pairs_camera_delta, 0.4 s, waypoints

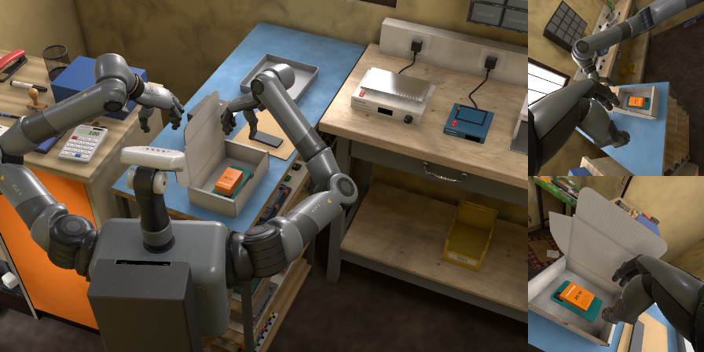R -69 -127 1903, -3 80 60, -91 -27 31, 56, tips 17 10 124, 27 83 125, 6 83 125, -16 83 121. L -266 -131 1694, -8 60 79, -94 21 -26, 55, tips 17 -11 123, 27 -81 124, 6 -83 125, -16 -83 121. Base. Camera 2282, -2 -72 -69

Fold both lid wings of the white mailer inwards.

R: position x=+0 y=-92 z=+6 rotation rx=+0.1 ry=+0.1 rz=+0.0 grip=+1 thumb thumb_x=+0 thumb_y=-1 thumb_z=+0 index index_x=+0 index_y=+0 index_z=+0 middle middle_x=+0 middle_y=+0 middle_z=+0 ring ring_x=+0 ring_y=+0 ring_z=+0 | L: position x=+22 y=+36 z=+24 rotation rx=+1.9 ry=+15.9 rz=+21.2 grip=+1 thumb thumb_x=+0 thumb_y=+1 thumb_z=+0 index index_x=+0 index_y=-1 index_z=+0 middle middle_x=+0 middle_y=+0 middle_z=+0 ring ring_x=+0 ring_y=+0 ring_z=+0 | base forward=+0 left=+0 turn_left=+0.0
